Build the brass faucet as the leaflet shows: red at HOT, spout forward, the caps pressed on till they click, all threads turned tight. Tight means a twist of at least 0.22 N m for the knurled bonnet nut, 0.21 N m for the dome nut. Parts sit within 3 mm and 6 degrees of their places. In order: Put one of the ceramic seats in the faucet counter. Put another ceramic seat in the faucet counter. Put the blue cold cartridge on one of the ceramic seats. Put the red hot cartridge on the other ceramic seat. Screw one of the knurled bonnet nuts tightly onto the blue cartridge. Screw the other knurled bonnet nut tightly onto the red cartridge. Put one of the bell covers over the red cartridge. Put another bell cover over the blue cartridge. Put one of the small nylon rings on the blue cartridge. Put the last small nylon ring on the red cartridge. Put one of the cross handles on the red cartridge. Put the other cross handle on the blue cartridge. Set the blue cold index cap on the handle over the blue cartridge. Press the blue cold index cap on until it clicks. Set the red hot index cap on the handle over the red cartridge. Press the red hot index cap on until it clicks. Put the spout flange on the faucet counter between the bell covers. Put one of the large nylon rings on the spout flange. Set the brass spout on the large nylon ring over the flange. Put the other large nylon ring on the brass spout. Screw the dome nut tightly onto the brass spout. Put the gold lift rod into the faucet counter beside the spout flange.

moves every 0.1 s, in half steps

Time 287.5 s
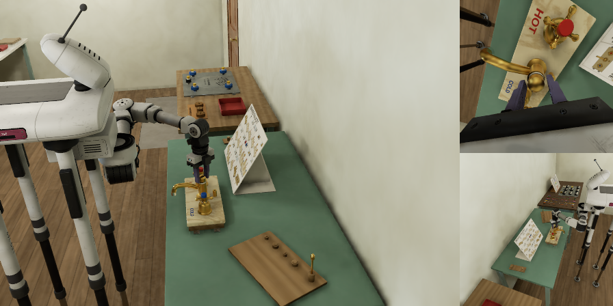C527 R462719614500600499562501578041e382657657

R500500500500394500500
R500500500500394500500
R500498500500394500500
R500498500500394500500
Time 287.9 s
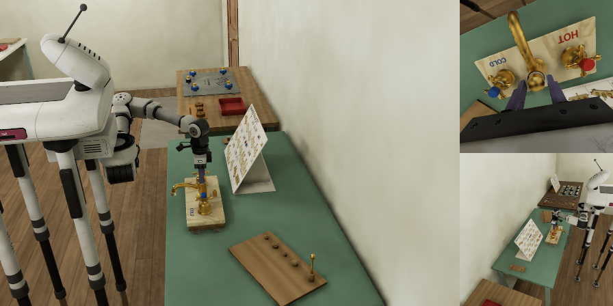C527 R462718614500600499488501599041e382650655

R500500500500394500500
R500500500500394500500e500500500
R500500500500392500477e500510503
R500500500500392500500e500500500
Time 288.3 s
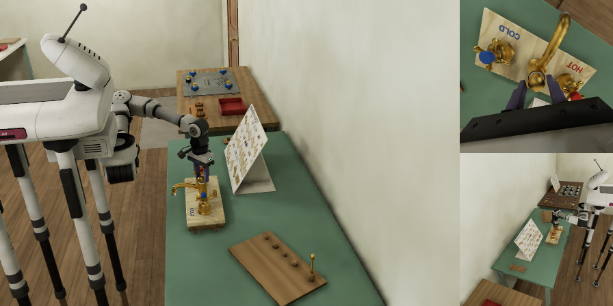C527 R462718614501600498428502569041e382647654

R500500500500400500500e500508503
R500500500500438500500
hold
R500500500500496500500
